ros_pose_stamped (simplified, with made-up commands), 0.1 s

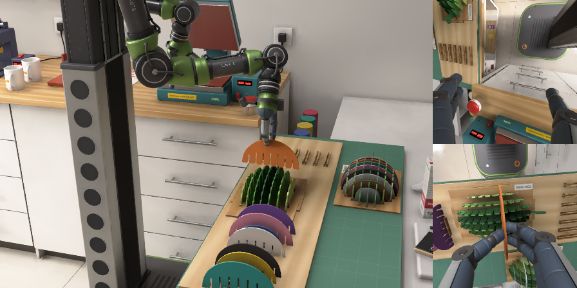R 447 -63 188, 0 8 -100, -1 100 8, 0, tips 0 -7 144, 12 8 146, -12 7 146. L 110 222 260, 31 0 -95, -95 0 -31, 126, tips 0 75 145, 12 -74 147, -12 -74 147. Base. Camera 768 -1591 859, -27 87 -40, 96 29 -2
right_pose: {position: {x: 0.4466, y: -0.0628, z: 0.1881}, orientation: {x: 0.003, y: -0.999, z: -0.043, w: 0.002}}
right_gripper: {position: 0.0000}
right_thumb: {thumb_x: 0.0000, thumb_y: -0.0068, thumb_z: 0.1444}
right_index: {index_x: 0.0115, index_y: 0.0077, index_z: 0.1461}
right_middle: {middle_x: -0.0115, middle_y: 0.0072, middle_z: 0.1463}
left_pose: {position: {x: 0.1097, y: 0.2222, z: 0.2598}, orientation: {x: -0.699, y: 0.698, z: -0.110, w: 0.110}}
left_gripper: {position: 0.1261}
left_thumb: {thumb_x: 0.0000, thumb_y: 0.0752, thumb_z: 0.1454}
left_index: {index_x: 0.0115, index_y: -0.0741, index_z: 0.1465}
left_middle: {middle_x: -0.0115, middle_y: -0.0741, middle_z: 0.1465}
base: {forward: 0.0000, left: 0.0000, turn_left: 0.000}

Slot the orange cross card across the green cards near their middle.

right_pose: {position: {x: 0.4486, y: -0.0635, z: 0.1711}, orientation: {x: 0.006, y: -0.999, z: -0.049, w: 0.000}}
right_thumb: {thumb_x: 0.0000, thumb_y: 0.0099, thumb_z: 0.1357}
right_index: {index_x: 0.0115, index_y: -0.0073, index_z: 0.1391}
right_middle: {middle_x: -0.0115, middle_y: -0.0072, middle_z: 0.1391}
left_pose: {position: {x: 0.1098, y: 0.2223, z: 0.2598}, orientation: {x: -0.699, y: 0.698, z: -0.111, w: 0.110}}
